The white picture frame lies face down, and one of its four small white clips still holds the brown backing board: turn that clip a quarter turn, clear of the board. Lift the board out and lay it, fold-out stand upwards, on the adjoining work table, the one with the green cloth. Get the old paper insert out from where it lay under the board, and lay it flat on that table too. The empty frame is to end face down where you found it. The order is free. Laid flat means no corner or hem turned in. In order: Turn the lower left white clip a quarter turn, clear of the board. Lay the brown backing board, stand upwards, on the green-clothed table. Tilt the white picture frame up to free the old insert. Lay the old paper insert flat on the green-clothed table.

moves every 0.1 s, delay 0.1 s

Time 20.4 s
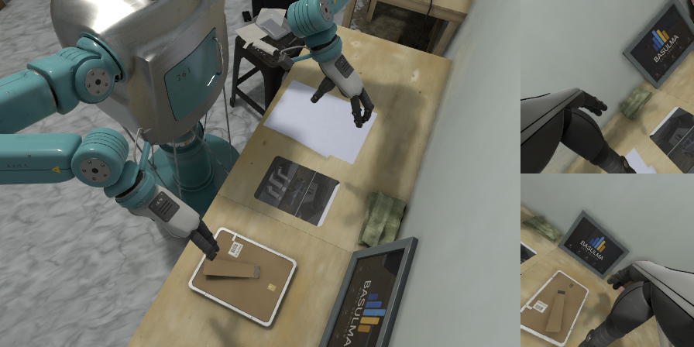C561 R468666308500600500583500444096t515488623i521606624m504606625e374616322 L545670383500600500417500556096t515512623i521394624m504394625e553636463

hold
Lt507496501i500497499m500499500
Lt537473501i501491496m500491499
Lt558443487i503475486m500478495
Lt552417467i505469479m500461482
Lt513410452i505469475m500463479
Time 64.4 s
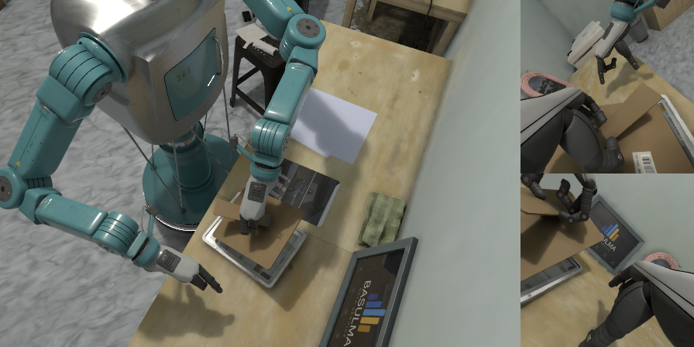C561 R466718299526596487585471457057t515495625i515591625m506544575e367689344 L498709336500600500527500596016t517475607i517432608m506457567e528658426

Rt500511500i500489490 L517497538500505500500
Rt500508496i501489484 L520497545500506500500e534499539
Rt500509491i501489486 L521497549500507500500e533498543
Rt501512483i502490491 L522497550501507500500e529498546
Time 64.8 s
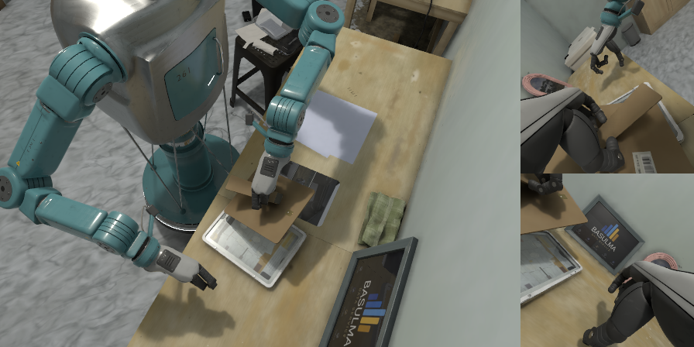C561 R466718299526596487585471457040t515506622i516578610m506544575e367689344 L505708353501600499535501594016t517475607i517432608m506457567e542658442

Rt501510485i502490498 L523497551501507501500e525499548
Rt501512490i501490500 L523496551501508501500e521498549
Rt500511496i500495500 L522497551501508500500e517498550
Rt501511499i500496500 L522497550500507500500e513497550
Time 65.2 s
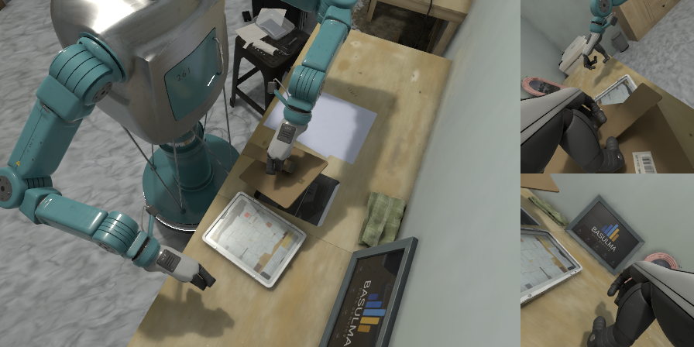C561 R466718299526596487585471457021t517520607i517567608m506544575e367689344 L515706374500600499544500590016t517475607i517432608m506457567e551658463

Rt500506500i500499500 L522497550500507500500e510496551
Rt500499499i501495499m500500498 L523497551501507500500
Rt500498499i500499500m500500499 L523497551501506500500
Rt501502499m500499500 L522498551501504500500
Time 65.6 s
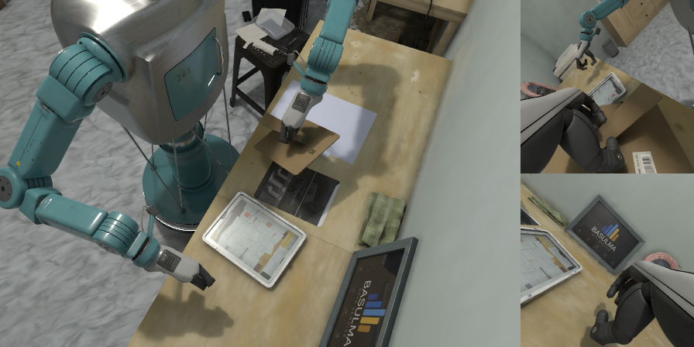C561 R466718299526596487585471457015t517524606i518564607m506544573e367689344 L524705396501600499553501585016t517475607i517432608m506457567e554656485

Rm500500501 L522499551501503500500
Rt501504500 L523500551
Rt500502499i501496498 L523500551
Rt500507498i501492497m500500497 L522500551501499501500e484489549
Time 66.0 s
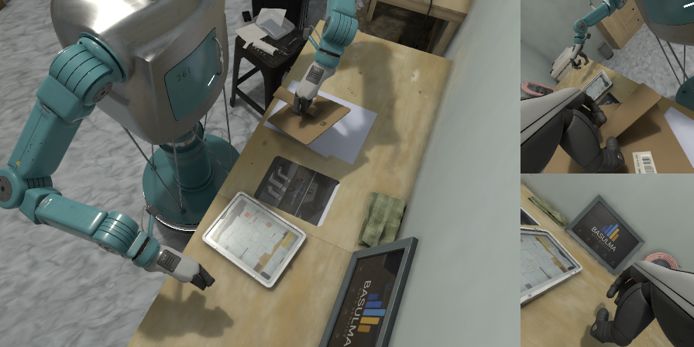C561 R466718299526596487585471457011t518528606i518565607m506543574e367689344 L534704417501600499555500584016t517475607i517432608m506457567e550654507

Rt500501500i500499500m500501500 L521501550500497501500e480487547
Rt500500501i499503501m500500501 L522502550500495500500
Ri499505502m500500502 L522503550501494500500
L521503550501492500500
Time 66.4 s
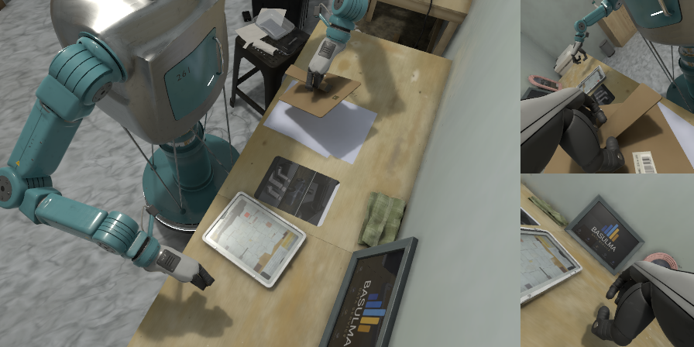C561 R466718299526596487585471457010t518529606i518564607m506544574e367689344 L543705439500600499549501587016t517475607i517432608m506457567e540649527

L521504550501491500500
L521504551501490500500
L522504551501488500500
L522505550500487500500
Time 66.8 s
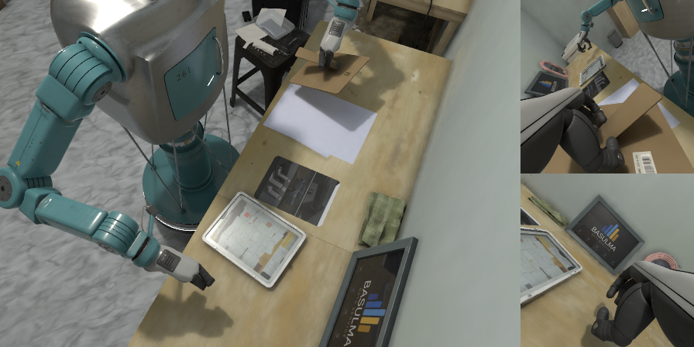C561 R466718299526596487585471457010t518529606i517565608m506544574e367689344 L552707460500600500535500594016t517475607i517432608m506457567e527643541

L521506550500488500500
L521505550501488500500
L520506549501488500500e480492512
L518511544501489500500e486497508
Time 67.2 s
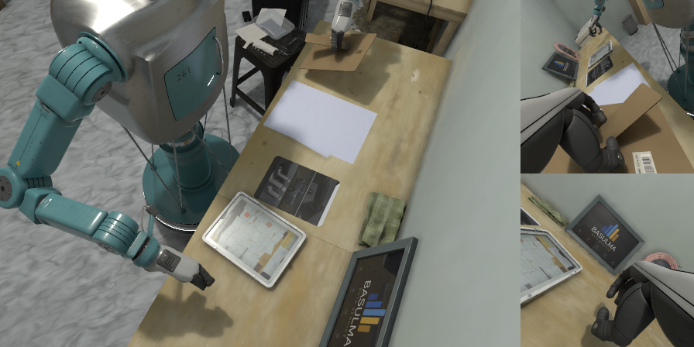C561 R466718299526596487585471457010t518529606i517565608m506544574e367689344 L561709482500600500518500598016t517475607i517432608m506457567e517638547

L515517536500491500500
L510525523500494500500
L505531512501497500500
L502533504
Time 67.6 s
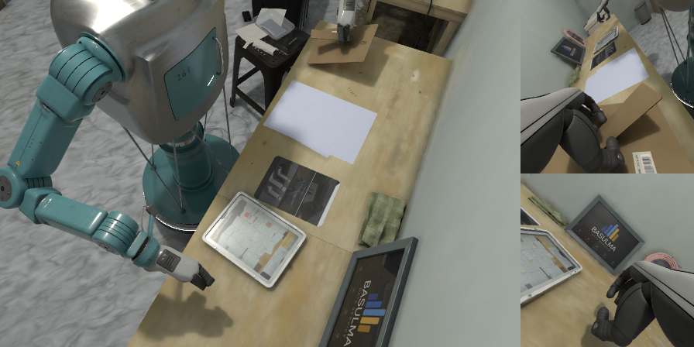C561 R466718299526596487585471457010t518529606i517565608m506544574e367689344 L566719493500600500508500600016t517475607i517432608m506457567e517639548

L500533501
L499531500
L500527500
L500521500
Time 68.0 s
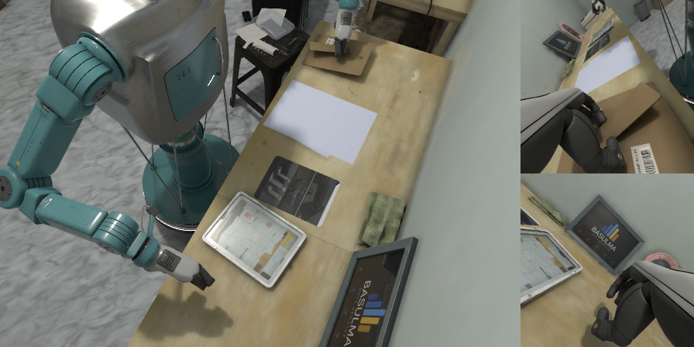C561 R466718299526596487585471457010t518529606i517565608m506544574e367689344 L566733493500600500508500600016t517475607i517432608m506457567e522642545

L500515499
L499508500
hold
L500500500
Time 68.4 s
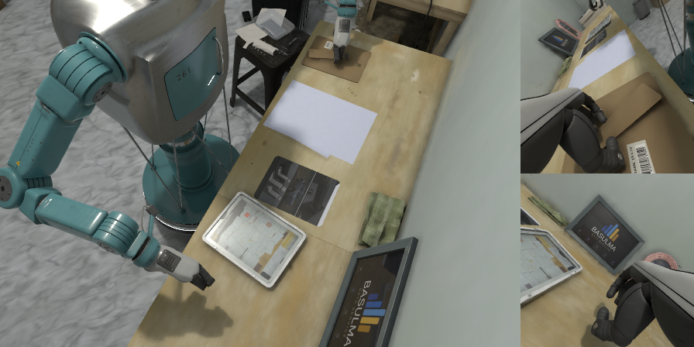C561 R466718299526596487585471457010t518529606i517565608m506544574e367689344 L566737493500600500508500600016t517475606i517432608m506457567e523644544

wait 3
R500499501
R499499501
hold
hold
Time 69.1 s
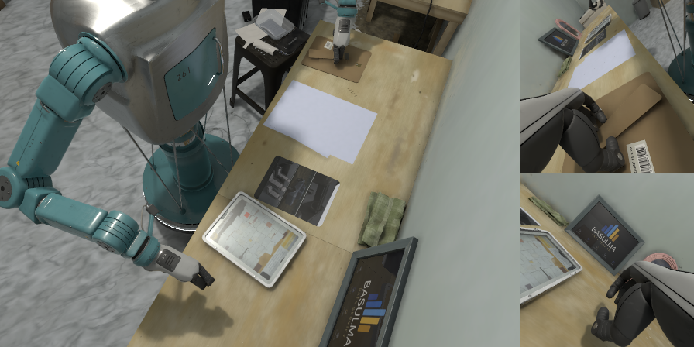C561 R466718299526596487585471457010t518529606i517565608m506544574e367689344 L566737493500600500508500600016t517475606i517432608m506457567e523644543

hold
R503500503500498501500 Lt500499499i500502499
R507500506499495502500 Lt499500500i500501500
R512500509499491503500 Lt500501500i500499500
R515499513499487504500 Lt500502500i500498500
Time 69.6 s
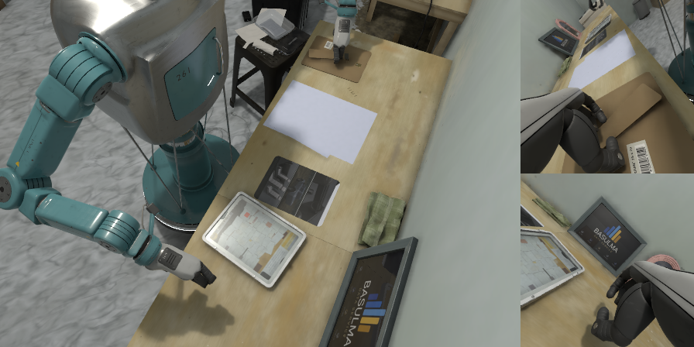C561 R468718301525596488588472461010t518529606i517565608m506544574e368687341 L566737493500600500508500600016t517475606i517432608m506457567e523644544

R518499516499485505500 Lt500503500i500497500
R520500518499484506500 Lt500504500i500497500
R521500518499483506500 Lt499507500i499493500m500500503
R520500518499483506500 L500499500t499504500m500500505
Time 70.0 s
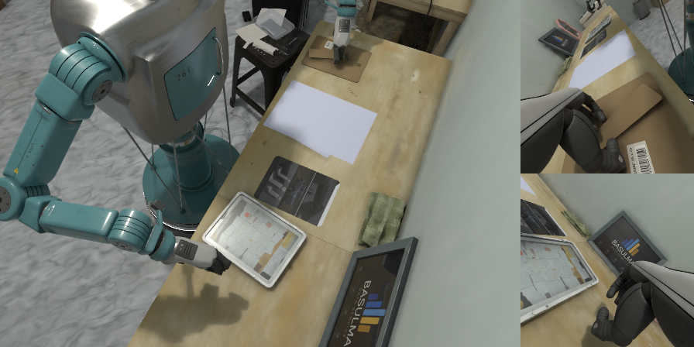C561 R476718308519598491596479482010t518529606i517565608m506544574e374681330 L566737493500600500508500600022t517479607i517429608m506457567e523644544

R520500518499483506500 L500493500m500500505
R520500519499483506500 L500486500m500500504
R519501519499483506500 L500478500
R519501519499483506500 L500472500
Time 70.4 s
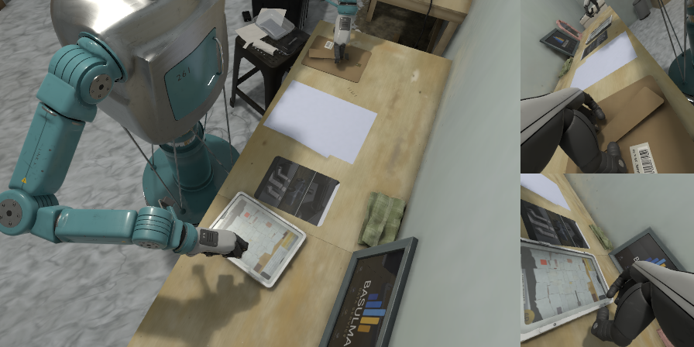C561 R484718316512599493599488508010t518529606i517565608m506544574e385680323 L566733493500600500508500600027t516482607i516423608m506457573e521642545

R520501519499484505500 L500468500
R520501520499484505500 L500466500
R519502521499483506500 L500472500
R518503520498483506500 L500481500
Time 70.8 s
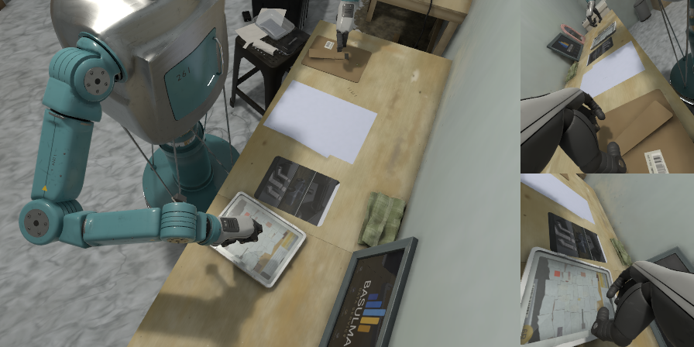C561 R492719324505600493595497532010t518529606i517565608m506544574e399684321 L566719493500600500508500600027t516482607i516423608m506457574e516638548

R518503520498483506500 L500491500
R518503521499483506500 L500497500
R518503521499484506500
R517504521499484506500
